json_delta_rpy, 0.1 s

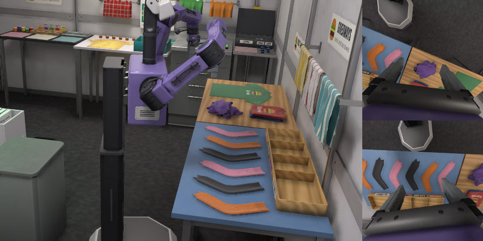R 357 39 1195, 0 0 -100, 0 100 0, 94. L 302 460 1180, 0 0 -100, 0 100 0, 94. Base. Camera -8 -1865 1709, 11 92 -37, 99 -9 6

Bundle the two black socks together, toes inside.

{"base": {"forward": 8.3, "left": -0.2, "turn_left": -2.9}}
